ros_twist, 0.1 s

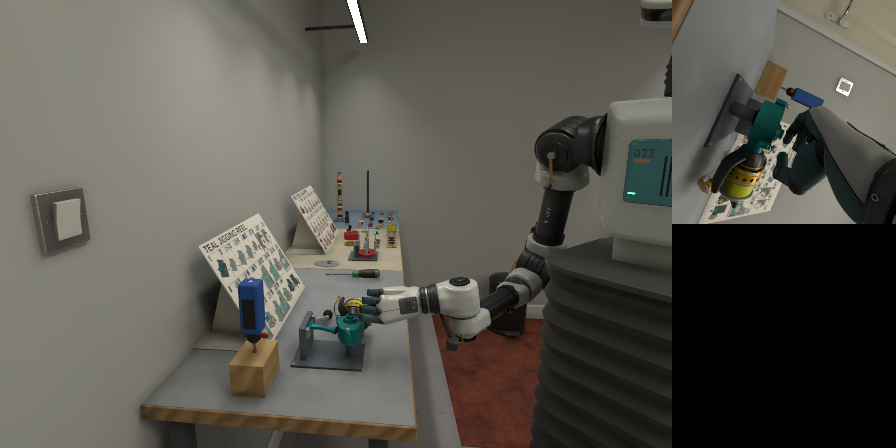R 379 -417 910, 21 -95 -24, 98 20 7, 5, tips 17 33 106, 18 61 108, 6 43 74, -10 40 66, -22 39 60. Base. Camera 873 269 1300, -51 -83 -21, -85 53 -2

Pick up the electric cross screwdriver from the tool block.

twist: {linear: {x: -0.004, y: 0.011, z: 0.029}, angular: {x: 0.00, y: 0.00, z: 0.00}}
gripper: {position: 0.005}
thumb: {thumb_x: 0.000, thumb_y: 0.000, thumb_z: 0.000}
index: {index_x: 0.000, index_y: 0.000, index_z: 0.000}
middle: {middle_x: 0.000, middle_y: 0.000, middle_z: 0.000}
ring: {ring_x: 0.000, ring_y: 0.000, ring_z: 0.000}
little: {little_x: 0.000, little_y: 0.000, little_z: 0.000}
cmd_vel: {linear: {x: 0.000, y: 0.000}, angular: {z: 0.00}}
